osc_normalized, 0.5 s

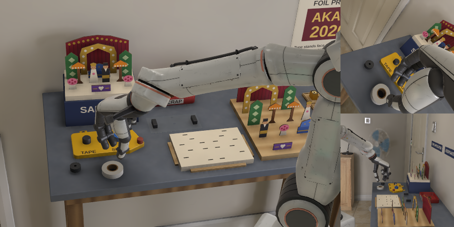R 570 41 82, 1 -2 -100, 94 -35 2, 32, tips 21 40 177, 33 93 178, 9 93 178, -14 58 93, -30 56 85. Camera -136 987 1025, 41 -71 -58, -85 -52 4

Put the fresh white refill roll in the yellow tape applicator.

[0.007, 0.056, -0.062, 0.008, 0.011, -0.009, 0.53, 0.000, 0.000, 0.000, 0.000, 0.000, 0.000, 0.000, 0.000, 0.000, 0.000, 0.000, 0.000, 0.000, 0.000, 0.000]
